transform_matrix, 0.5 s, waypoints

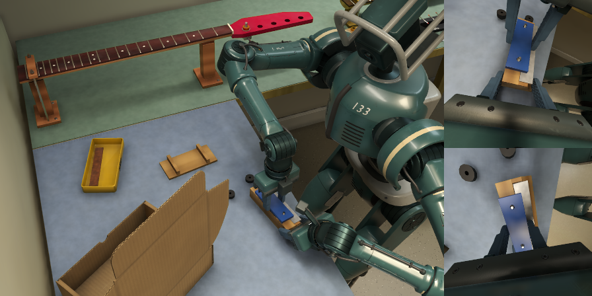R 354 89 52, 0 0 -100, -98 -21 0, 38. L 329 160 23, 12 -74 -66, -97 -22 6, 57. Base. Camera 772 829 1116, -24 -66 -72, -94 35 -1
right matrix: 0.211 -0.977 0.000 0.354 -0.977 -0.211 -0.001 0.089 0.001 0.000 -1.000 0.052; gripper: 0.038
left matrix: 0.189 -0.974 0.122 0.329 -0.640 -0.217 -0.738 0.160 0.745 0.061 -0.664 0.023; gripper: 0.057
base: 0.000 0.000 0.000

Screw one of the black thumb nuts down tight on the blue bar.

right matrix: 0.210 -0.978 0.002 0.354 -0.978 -0.210 0.000 0.089 0.001 -0.002 -1.000 0.048; gripper: 0.051
left matrix: 0.184 -0.976 0.119 0.329 -0.648 -0.211 -0.732 0.161 0.739 0.058 -0.671 0.020; gripper: 0.054
base: -0.001 0.000 0.000
